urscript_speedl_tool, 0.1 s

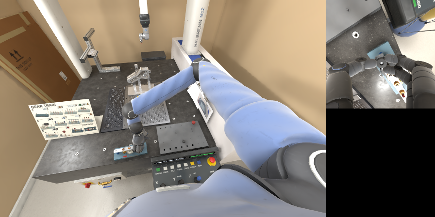R -155 806 350, 0 100 0, -37 0 -93, 16, tips 0 -20 158, 15 19 160, -15 17 159. Base. Camera 872, 0 75 66, 100 0 0

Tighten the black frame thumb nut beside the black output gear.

speedl(in_tool([0.000, 0.000, 0.000, -0.04, -0.04, -0.30]), a=5)
rq_move(226)
set_thumb([0.000, -0.014, 0.012])
set_index([0.000, 0.011, 0.001])
set_middle([0.000, 0.010, 0.001])
set_base([0.000, 0.000, 0.00])
